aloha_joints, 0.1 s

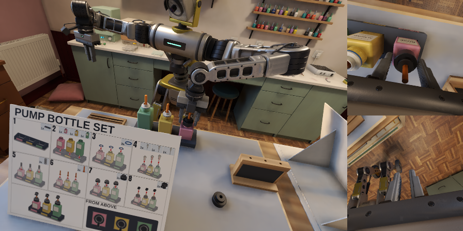R joints 94 88 -73 126 -77 107 -140, 300 -360 223, 0 0 -100, -1 -100 0, 18. L joints 115 56 -120 126 -83 75 80, 353 214 124, 0 -1 -100, -26 97 -1, 52. Torso joints 383. Base. Camera 837 343 533, -73 -30 -62, -45 88 11
[2.010, 0.980, -2.090, 2.195, -1.455, 1.310, 1.398, 0.47, 1.646, 1.544, -1.278, 2.198, -1.345, 1.868, -2.440, 0.16, 0.383, 0.000, 0.000, 0.000]

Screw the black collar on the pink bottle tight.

[2.021, 0.972, -2.104, 2.197, -1.458, 1.306, 1.510, 0.34, 1.645, 1.544, -1.279, 2.198, -1.345, 1.868, -2.439, 0.16, 0.383, 0.000, 0.000, 0.000]
